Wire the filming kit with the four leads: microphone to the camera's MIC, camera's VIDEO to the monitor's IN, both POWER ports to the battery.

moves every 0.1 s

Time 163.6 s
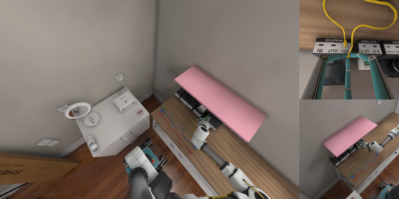C562 R629731322554564554463460584008t500489700i507505700m489501700e622661201

Rt500506499i494496498m503498499
Rt500507498i494495497
Rt500508497i496494497
Rt500508497i496492497
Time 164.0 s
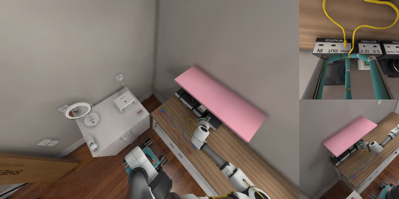C562 R629731322554564554463460584007t500490701i506505700m489500700e622661201

hold
hold
Rt500504499m497502500
Rt500506499m496502500
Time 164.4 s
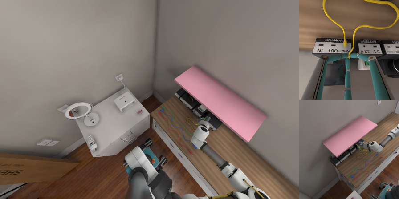C562 R629731322554564554463460584007t500491700i506505700m488501700e622661201

hold
Rt500507498m499501500
Rt500508497m501500500
hold
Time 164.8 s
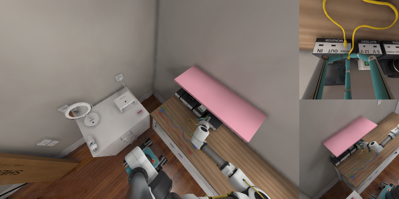C562 R629731321554564554463460584009t500491700i506505700m485503700e622661201

hold
hold
hold
R499496500
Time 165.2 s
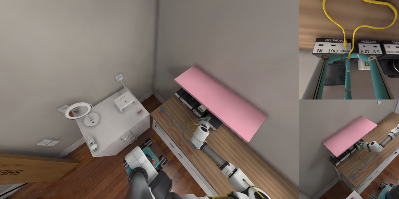C562 R629731322554564554463460584008t500492700i507506700m486502700e622661201

R498494500
R495492498
R490492496
R482493494
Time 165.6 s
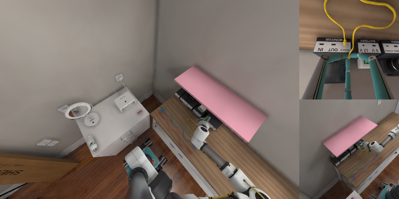C562 R627729321554564554463460584008t500492700i507506700m486502700e622660200

R475496492
R470500492
R469505494e499507507
R470510498e498509512
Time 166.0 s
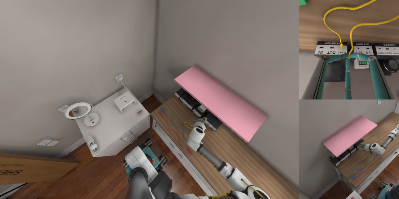C562 R619730319554564554463460584008t500492700i507506700m486502700e622662202

R471514502e498511516
R476519507e497514519
R480521511e496516520
R487521513e496515518
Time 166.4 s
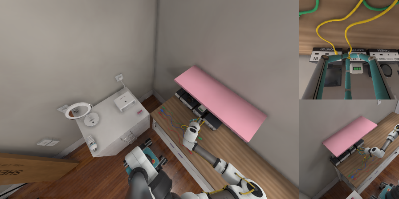C562 R611736321554564554463460584008t500492700i507506700m486502700e621666208

R492519512e496513514
R496515510e497510509
R499511507e498507505
hold
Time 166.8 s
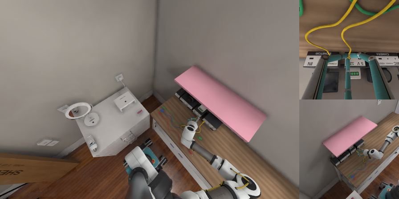C562 R610741324554564554463460584008t500492700i507506700m486502700e620669212

hold
R499500501
hold
hold
R498499504501501499500
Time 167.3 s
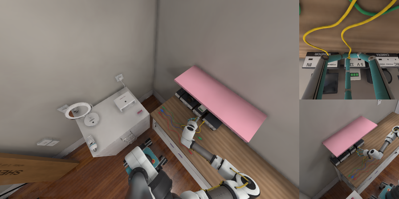C562 R610742324554564554463460584008t500492700i507506700m486502700e620670213

R498499507502501498500
R499499508502501497500
R501498507
hold
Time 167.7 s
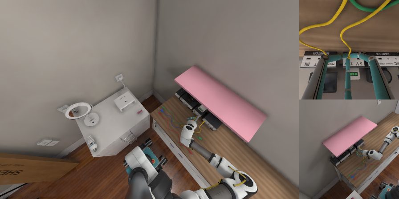C562 R611741326556562555463460584008t500492700i507506700m486502700e619671215

hold
R499499501
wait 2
R499499501
R500499502
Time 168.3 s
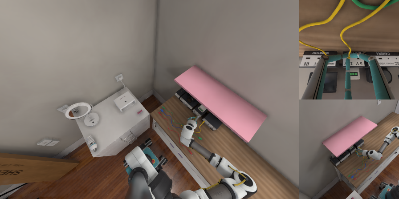C562 R611741327557561555463459584008t500492700i507506700m486502700e619671215

R502499503
R503499503
hold
R501498501
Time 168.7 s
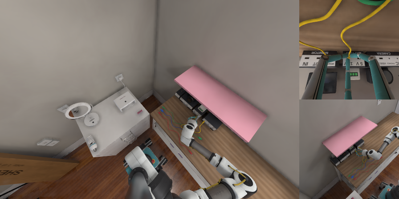C562 R612741327556561555463459583008t500492700i507506700m486502700e619671215

hold
hold
hold
R501499501502502501500
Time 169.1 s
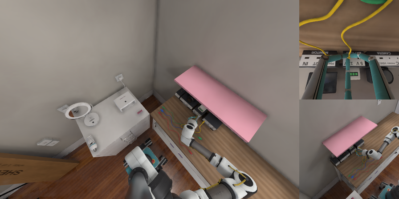C562 R612741328557561555463459583008t500492700i507506700m486502700e619671215

R502498502503504503500
hold
hold
hold
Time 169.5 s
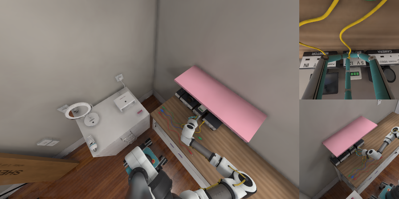C562 R613741328557562555467457584008t500492700i507505700m486502700e619672215

hold
R502499502502501500500
R503498502504503500500
R503499503506504501500
R503499503506504501500
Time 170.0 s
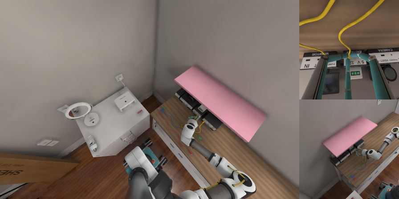C562 R613741328557560555469454583008t500492700i508505700m486502700e619673215

R503499503505503501500
R503498503503502500500
hold
hold
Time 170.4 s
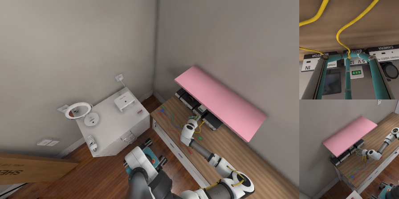C562 R614741329558559556472450582009t500492700i509504700m486502700e619675214

Rm501499500
hold
R503499503501501500500
R503499503503502500500
R504499504505503500500e500503499
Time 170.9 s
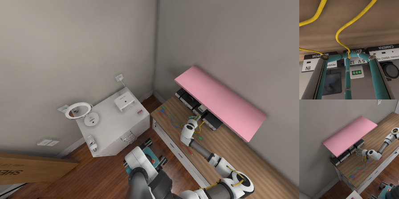C562 R614741329558559556473449582008t500492700i509504700m487501700e619675214

R505499504506503500500t500506498
R506499505505503500500
hold
hold
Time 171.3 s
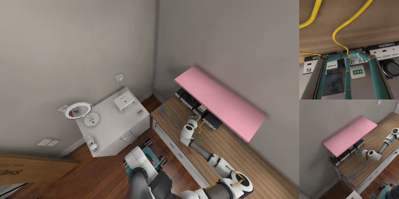C562 R614741329559557557476445580010t500490700i510502700m487501700e619676214

hold
R505497506504503500500
R506496507506505502500
R506496507
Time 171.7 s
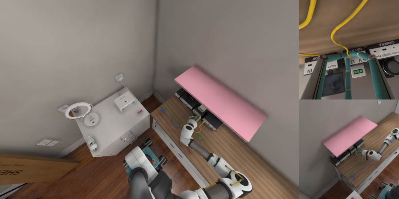C562 R614741329560556557478443579010t500489700i510501700m487501700e618677215

R507496507504503501500
hold
hold
hold
R502498502497497495500
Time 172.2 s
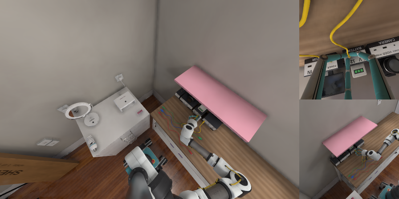C562 R615741330560556557481440578010t500489700i510501700m487501700e618678215

R499499499494493492500
R497499498491490489500
R495500497490490489500
R495499498492493491500
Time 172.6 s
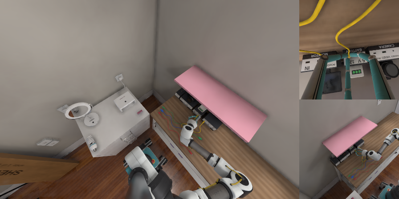C562 R614741329560555558469449580009t500491700i509504700m487501700e618676215

Rt500506498i493493497
Ri494492497
hold
R497499498500499500500
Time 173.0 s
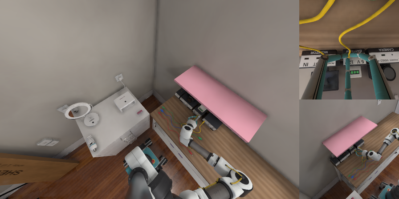C562 R614741329561554558465454581008t500491700i508504700m487501700e618675215

Re501496498
hold
hold
hold
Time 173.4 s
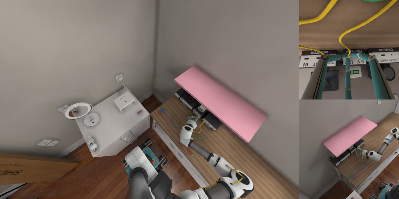C562 R614741329561554558464454581008t500491700i508504700m487501700e618674215

hold
Rt500497499i503502500m502505500
Ri503502499
Rm501504500
R499499500t500496500i504502500
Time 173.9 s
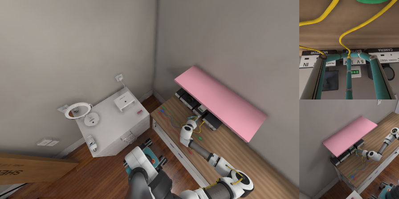C562 R613741328561554558464454581012t500489699i511506700m489506700e618674215

Rt500495501
Ri502501500
Rt500499500
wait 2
R491488499500497500500
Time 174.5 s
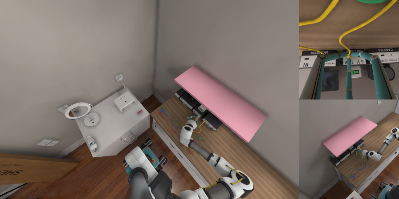C562 R613741329561554558464453581017t500484699i513507700m489506700e618674215

R483479498499492499500
R473475499498485499500
R466480501498480498500
R463488504497477498500e505484485
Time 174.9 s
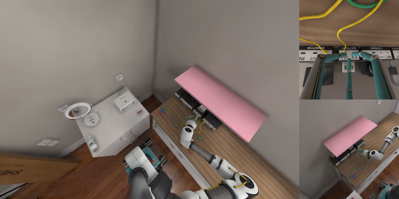C562 R606735329553555565454455576017t500484699i513507700m489506700e620671212

R462492507497475498500e504485487
R462495509497474498500e504485488
R463497511497474498500e503487491
R463498512497474498500e503487493
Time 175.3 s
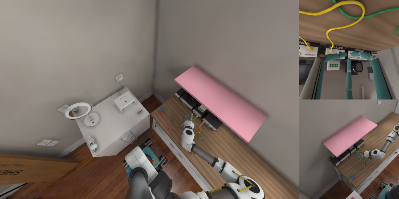C562 R593734332535556575433459562017t500484699i513507700m489506700e621666210

R464498513498474498500e502487496
R464498514498474499500
R465499515497474499500
R464499516497474499500
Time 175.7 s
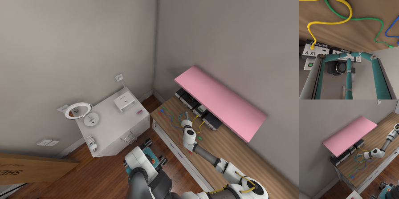C562 R580733337513558581418461541017t500484699i513507700m489506700e621662210

R464499517497474498500
R465499517497474498500
R465500518497474498500
R465500519497474498500
